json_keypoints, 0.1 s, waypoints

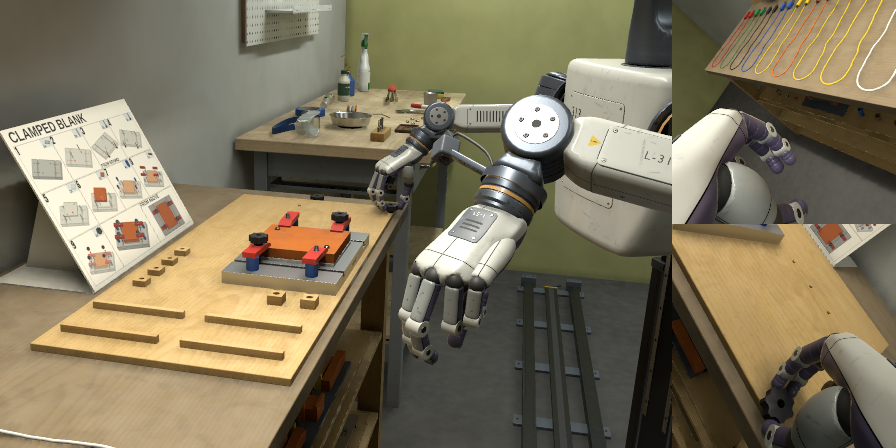R 278 -577 30, 4 1 -100, 99 12 4, 29, tips 15 26 124, 24 69 125, 6 70 125, -10 40 65, -21 39 59. L 505 413 166, 4 0 -100, -85 -53 -4, 32, tips 15 -23 124, 23 -70 126, 6 -70 125, -10 -40 66, -22 -39 59. Base. Camera 752 1081 494, -20 -94 -29, -98 20 3
{"right": {"points": [273.7, -577.4, 150.3, 254.1, -579.5, 29.5, 302.5, -573.6, 31.4], "thumb": [15.3, 25.7, 123.9], "index": [23.7, 69.4, 125.3], "middle": [6.4, 69.5, 125.3], "ring": [-9.5, 40.5, 64.9], "little": [-21.0, 39.1, 58.9]}, "left": {"points": [500.0, 412.4, 286.2, 482.8, 399.1, 165.3, 527.0, 426.6, 167.2], "thumb": [14.8, -23.3, 124.5], "index": [23.5, -70.4, 125.8], "middle": [6.2, -70.3, 125.4], "ring": [-10.0, -40.2, 65.7], "little": [-21.6, -39.4, 59.5]}, "base": [0.0, 0.0, 0.000]}

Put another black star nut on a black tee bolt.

{"right": {"points": [272.9, -577.4, 151.0, 262.6, -578.3, 30.6, 292.2, -574.8, 31.7], "thumb": [19.5, 64.2, 106.5], "index": [21.3, 50.9, 118.7], "middle": [5.4, 50.9, 116.4], "ring": [-9.5, 40.6, 62.3], "little": [-20.2, 39.3, 56.0]}, "left": {"points": [500.5, 412.3, 285.6, 483.3, 399.7, 164.8, 526.6, 426.5, 166.6], "thumb": [15.0, -23.3, 124.5], "index": [23.5, -70.0, 124.8], "middle": [6.2, -70.3, 125.5], "ring": [-10.0, -40.2, 65.8], "little": [-21.5, -39.6, 58.8]}, "base": [0.0, -0.2, 0.000]}
